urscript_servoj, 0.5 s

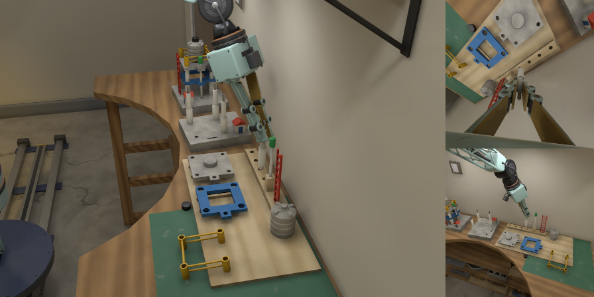R joints 22 43 81 -16 35 34, 958 -434 169, 30 -29 -91, 70 71 0, 13. Torso joints 24. Camera 662 -1455 772, 16 84 -53, 98 -19 -1
servoj([0.3848, 0.7481, 1.4052, -0.2837, 0.6040, 0.5966])
rq_move(236)
set_torso([0.024])

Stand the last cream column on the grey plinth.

servoj([0.2430, 0.6358, 1.6233, -0.5205, 0.6343, 1.1559])
rq_move(255)
